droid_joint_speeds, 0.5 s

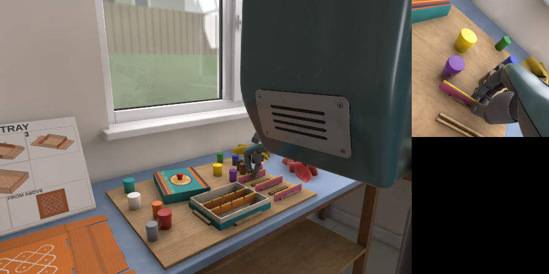R joints 34 70 -62 99 38 -37 48, 515 -339 34, 1 1 -100, 100 0 1, 0, tips 15 40 125, 24 54 126, 6 54 126, -10 40 66, -21 39 59. Torso joints 703. Base. Camera -124 330 422, 78 -56 -26, -58 -81 -1

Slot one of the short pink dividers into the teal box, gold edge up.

[0.13, 0.13, -0.01, 0.23, 0.29, -0.04, -0.34, 1.00, 0.000, 0.004, -0.003, -0.002, -0.003, -0.002, 0.000, -0.003, -0.003, 0.000, 0.000, -0.005, -0.001, 0.000, -0.007, 0.000, 0.000, 0.000, 0.000]
